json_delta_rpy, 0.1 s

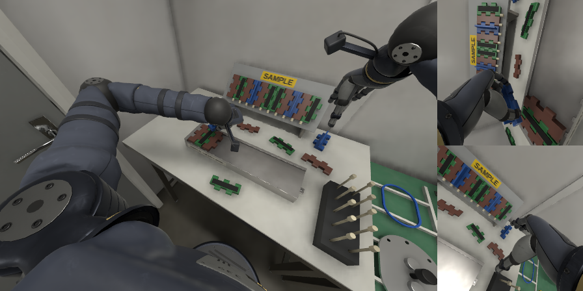R 569 -81 273, 0 0 -100, 100 0 0, 96, tips 15 -12 123, 21 106 124, 4 106 125, -13 107 122, -28 104 102. L 524 224 116, 26 51 -82, -86 50 4, 41, tips 15 -9 124, 15 -84 126, 6 -45 63, -10 -43 56, -22 -42 51. Base. Head 29 50. Camera 118 37 522, 57 31 -76, 48 -88 0

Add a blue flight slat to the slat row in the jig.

{"left": {"position": {"x": -10.9, "y": -11.4, "z": -4.7}, "rotation": {"roll": -0.2, "pitch": 0.3, "yaw": 6.4}, "grip": 0.26}}
